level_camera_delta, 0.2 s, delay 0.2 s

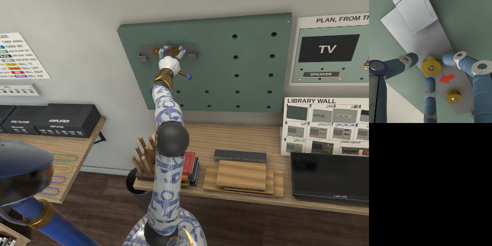R -155 629 1012, 22 -1 98, -85 49 19, 42, tips 0 -29 147, 25 15 146, -25 14 146. Base. Camera 1186, -13 73 67, 98 18 0

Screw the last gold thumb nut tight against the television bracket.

R499499499478501401499i500500500m500500500 B500500500
